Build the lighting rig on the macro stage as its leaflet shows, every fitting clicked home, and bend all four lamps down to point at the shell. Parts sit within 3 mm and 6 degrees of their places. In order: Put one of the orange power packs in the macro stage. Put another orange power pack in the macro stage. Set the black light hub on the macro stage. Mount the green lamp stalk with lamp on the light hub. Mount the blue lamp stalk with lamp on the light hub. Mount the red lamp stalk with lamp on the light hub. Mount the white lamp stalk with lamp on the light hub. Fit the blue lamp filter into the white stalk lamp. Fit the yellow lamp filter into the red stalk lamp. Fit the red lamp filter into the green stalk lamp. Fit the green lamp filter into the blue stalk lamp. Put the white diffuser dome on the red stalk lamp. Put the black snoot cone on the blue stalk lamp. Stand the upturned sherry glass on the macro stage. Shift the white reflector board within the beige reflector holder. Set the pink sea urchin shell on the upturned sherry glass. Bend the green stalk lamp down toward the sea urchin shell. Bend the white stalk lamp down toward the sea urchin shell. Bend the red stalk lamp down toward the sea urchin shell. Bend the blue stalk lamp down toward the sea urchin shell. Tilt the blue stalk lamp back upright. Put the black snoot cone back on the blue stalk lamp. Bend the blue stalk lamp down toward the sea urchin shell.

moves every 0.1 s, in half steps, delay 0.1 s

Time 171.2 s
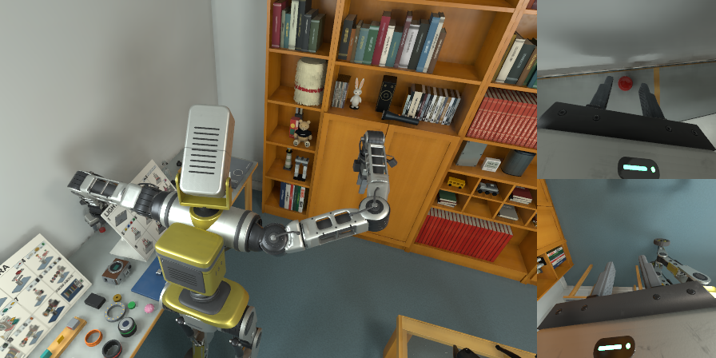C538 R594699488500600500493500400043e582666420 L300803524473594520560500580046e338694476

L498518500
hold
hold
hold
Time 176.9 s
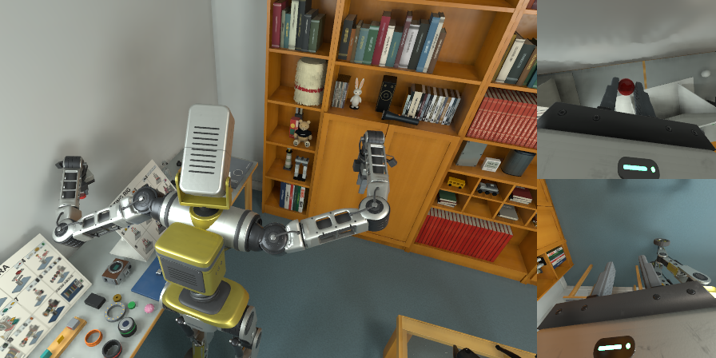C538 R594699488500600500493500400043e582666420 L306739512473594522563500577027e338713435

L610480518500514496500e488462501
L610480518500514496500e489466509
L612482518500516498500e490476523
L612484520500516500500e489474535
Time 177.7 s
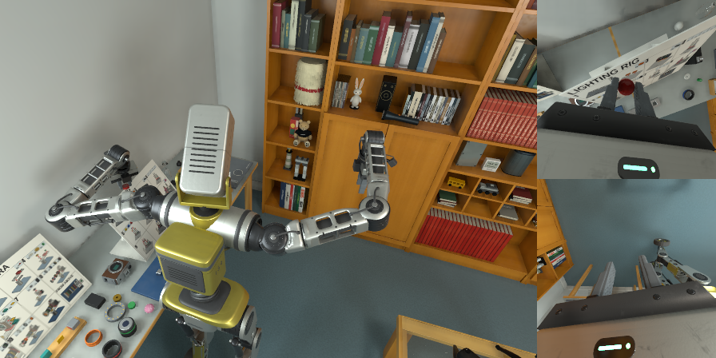C538 R594699488500600500493500400043e582666420 L353731520479594526579500562027e333700443

L609498532500518498500e502466588
L607500532500518500500e509462596
L608502534502518500500
L608506536502520500500
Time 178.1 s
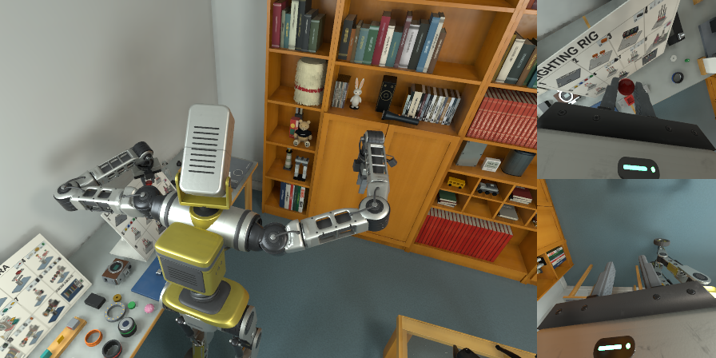C538 R594699488500600500493500400043e582666420 L376730526483594528586500551027e334693462

L606508539500520500500
L604508537500518500500
L587508530502516498500
L564506522502512498500e537476553
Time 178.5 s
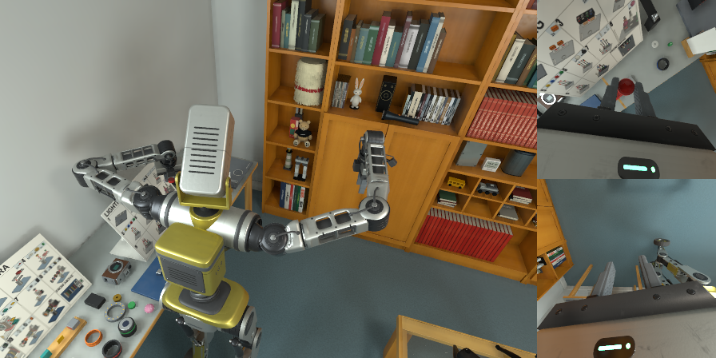C538 R594699488500600500493500400043e582666420 L399732534486594531592501539027e342684485

L535502513502508500500
hold
hold
hold
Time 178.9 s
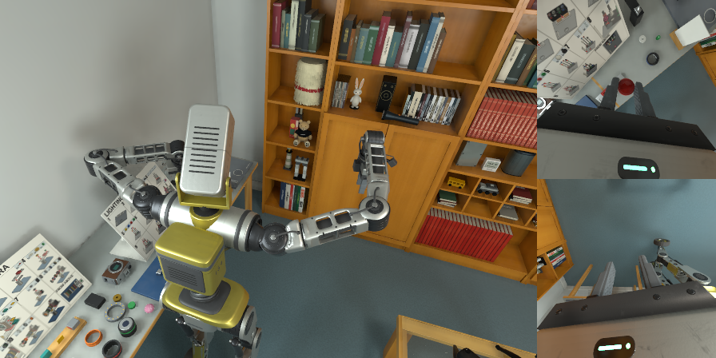C538 R594699488500600500493500400043e582666420 L408733537488594533594500533027e347681492

hold
L518486494
L537472487
L554460481
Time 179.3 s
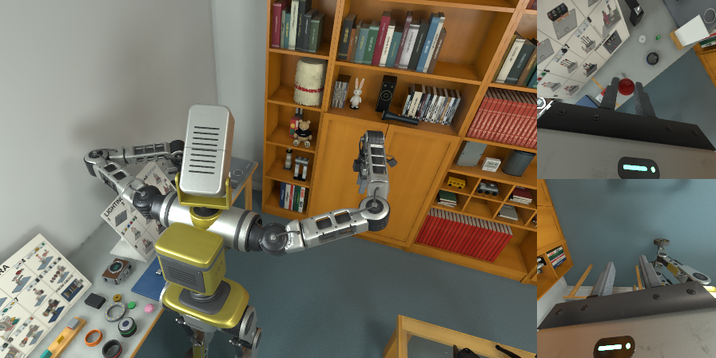C538 R594699488500600500493500400043e582666420 L409732537489594533594500533027e348680493

L564452478
L570448476
L568450476
L556460481
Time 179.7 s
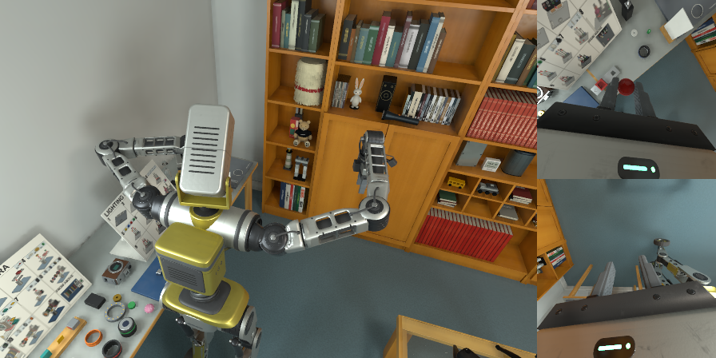C538 R594699488500600500493500400043e582666420 L422722532488594533594500533027e358674502

L541470486
L521484492
hold
hold
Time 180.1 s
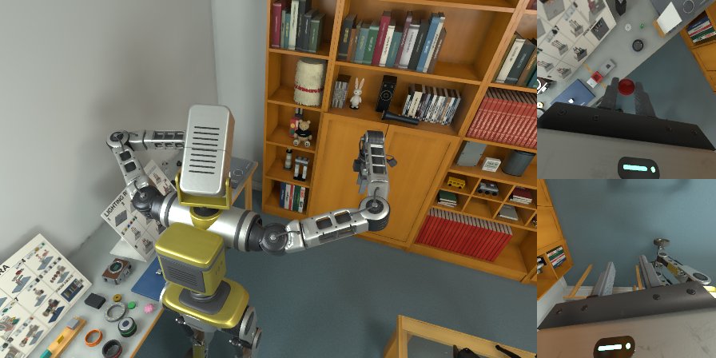C538 R594699488500600500493500400043e582666420 L431715529488594533594500533027e366669507

hold
hold
hold
R500508500e500508500 L500508500e500500496
R500520500e500520500 L500520500e500512496
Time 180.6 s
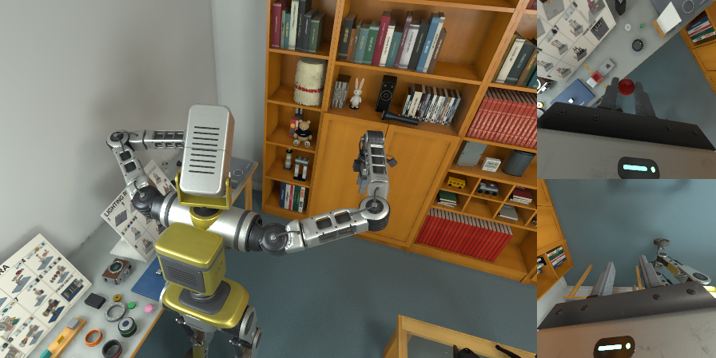C538 R594699488500600500493500400043e582666420 L431715529489594533594500533027e366669507

R500532500e500534500 L500532500e500530498
R500542500e500544500 L500544500e500544500
R500554500e502550498 L500554500e500550502
R500554500e502548498 L500552500e500548502
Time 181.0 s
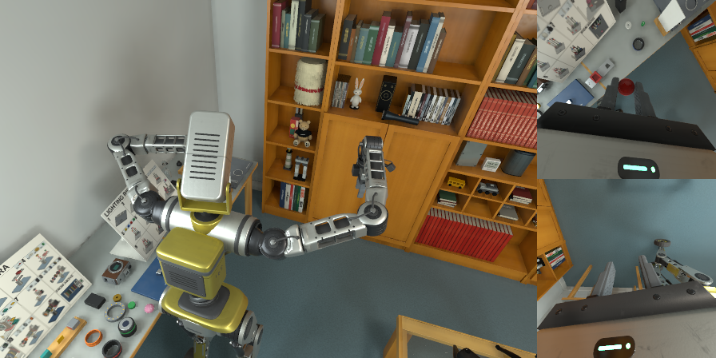C538 R594706488500600500493500400043e582673420 L431722529488594533594500533027e366674507

R500546500e500544500 L502544500e500544500
R500544500e500544500 L500544500e500544500
R500544500e500542500 L500544500e498544500
R500542500e500542500 L500542500e498542500
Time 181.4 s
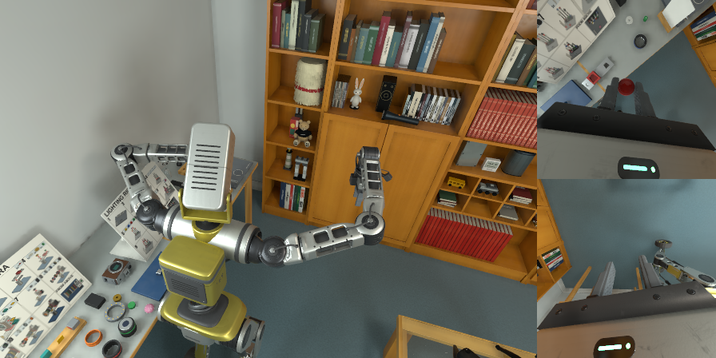C538 R594716488500600500493500400043e583683420 L432733529489594533594500533027e366684507

R500540500e500540500 L500538500e500540500
R500538500e500540500 L500538500e500538500
R500538500e500538500 L500540500e500538500
R500538500e500538500 L500538500e500538500
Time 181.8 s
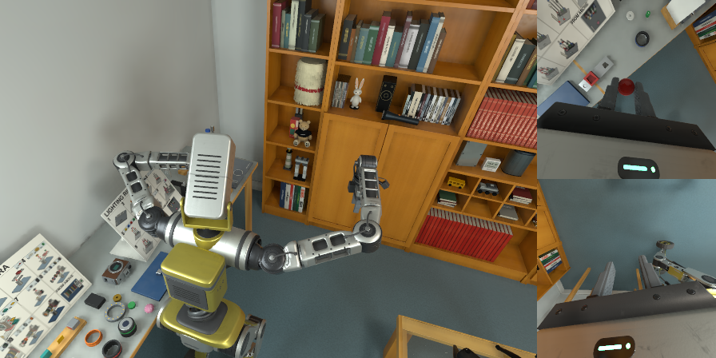C538 R594725488500600500493500400043e583692420 L431742529489594533594500533027e366693507

R500538500e500538500 L500538500e500538500
R500534500e500538500 L500534500e500538498
R500526500e498534502 L500526500e500534498
R500514500e498520502 L500512500e500520498
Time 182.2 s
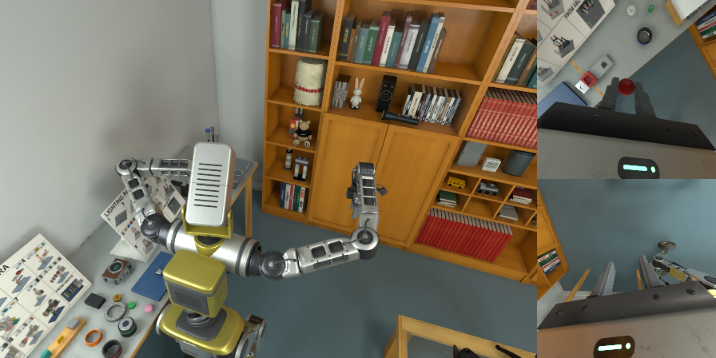C538 R594733488500600500493500400043e583700420 L431750529489594533594500533027e366701507

hold
hold
R500500500 L500502500
hold
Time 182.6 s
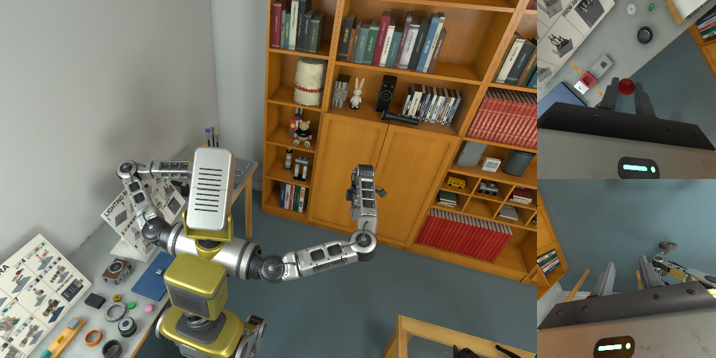C538 R594735488500600500493500400043e582702420 L431751529489594533594500533027e366704507

hold
B494500500
B483500500
B469500501
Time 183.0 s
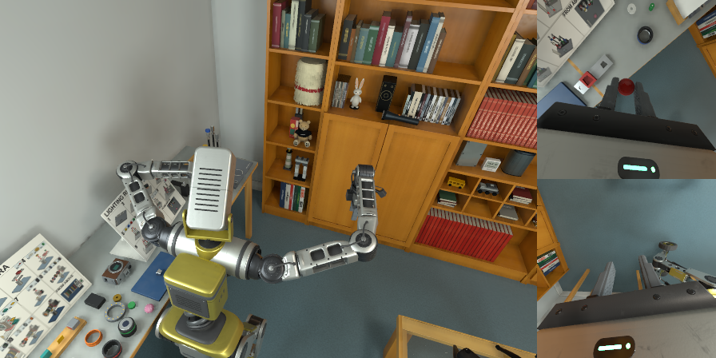C538 R594735488500600500493500400043e582702419 L431751528488594533594500533027e366704506

B457500501
B447500500
B441500500
B438500500
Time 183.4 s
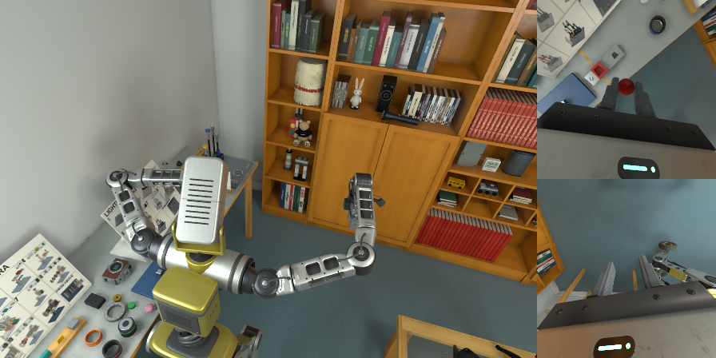C538 R588735472500600500493500400043e577702404 L426751512488594533594500533027e360704490

B439500501
B443500501
B450500500
B460500500
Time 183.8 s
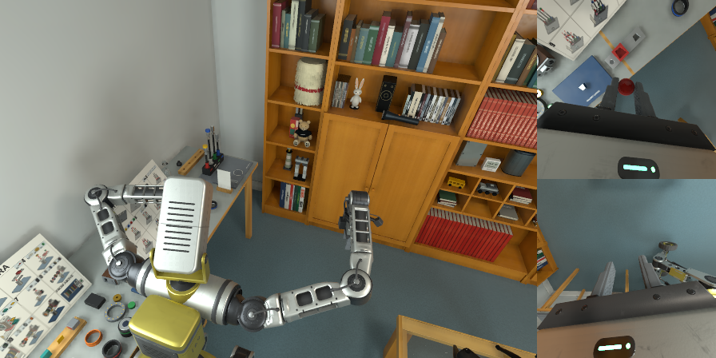C538 R579735447500600500493500400043e568702379 L417751487488594533594500533027e351704465

R500502502 B473500500
B487500500
B504500494
B520500482
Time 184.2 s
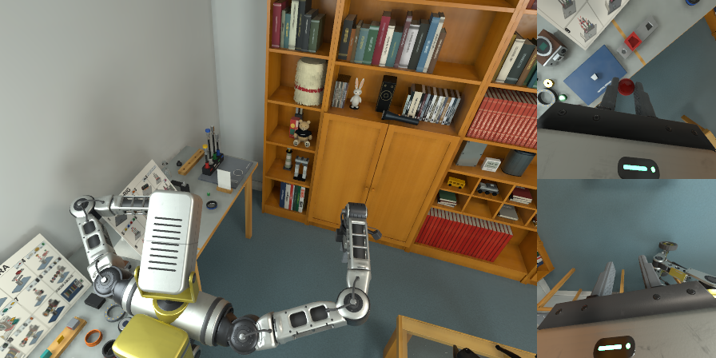C538 R575735435500600501493501400043e564702367 L412751475489594533594500533027e347704453

B532499470
R502502502 L504502504 B535499467
B526499475
B512500489
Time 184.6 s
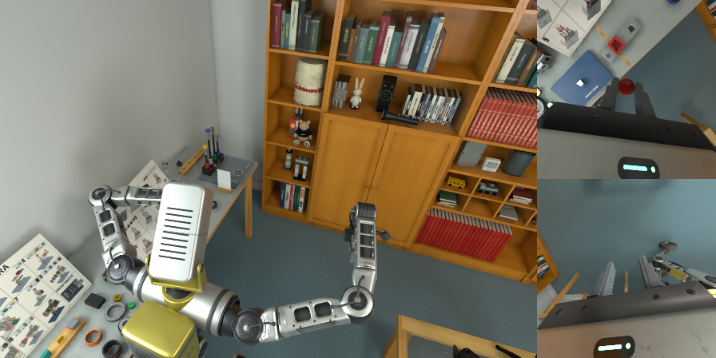C538 R584735436500600500486500401043e568702368 L425751488491594533596500526027e358704470

L495498495 B507500498
R498498498 B513500498
B526500495
B537500492
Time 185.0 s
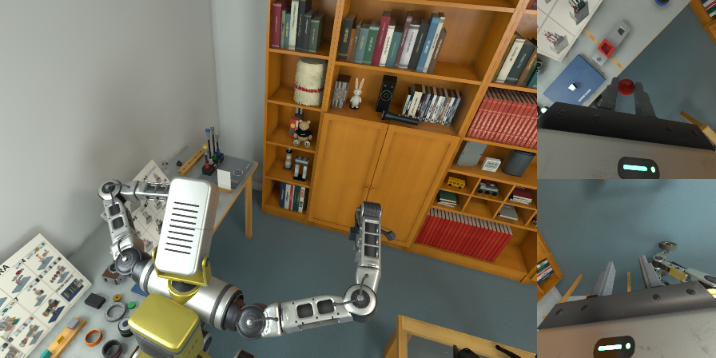C538 R587734437500600501484501401043e570702371 L429751493492594534597500524027e362704477

B547499490
B554499489
B560499488
B564500486
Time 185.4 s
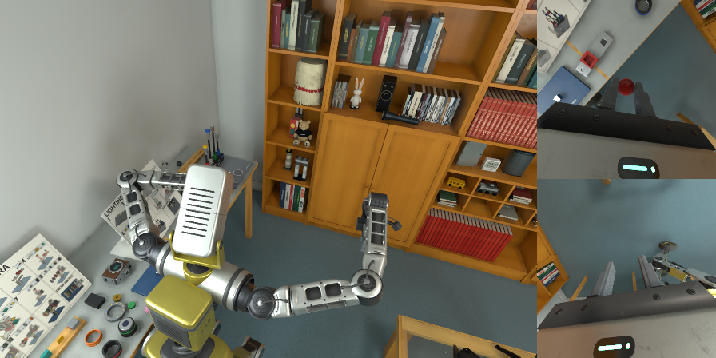C538 R597735450500600501481501402043e578702384 L441751510493594534598500521027e373704496

B567499485
B569499485
B568499486
B566499486
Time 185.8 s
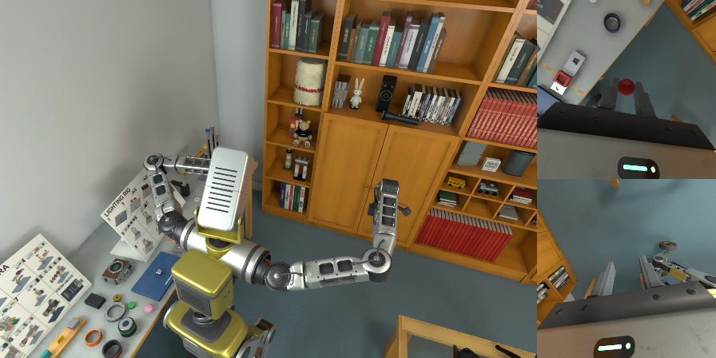C538 R613735469500600500477500403043e590702404 L459751536494594534599500517027e391704525

B562499487
B557500488
B550500490
B542500491
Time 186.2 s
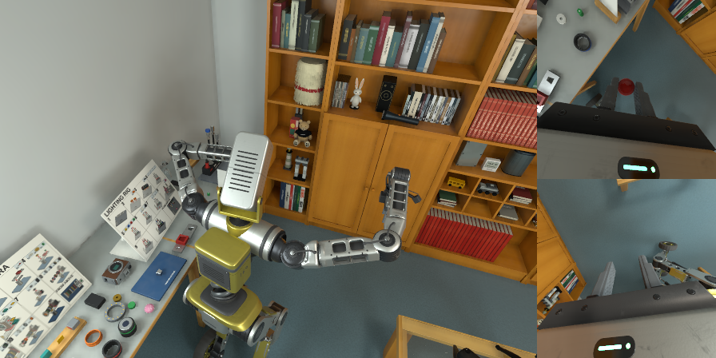C538 R628735487500600500473500404043e603702422 L477751559495594534599500513027e408704551

B533499493
B524500495
B513500497
B506500501
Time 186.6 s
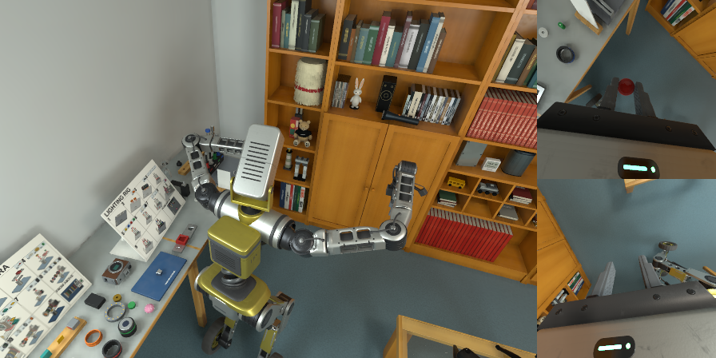C538 R637735496500600500471500404043e610702433 L487751572496594534599500511027e418704565

B508500509
B517500520
B528501531
R500502506 L499502504 B538501541
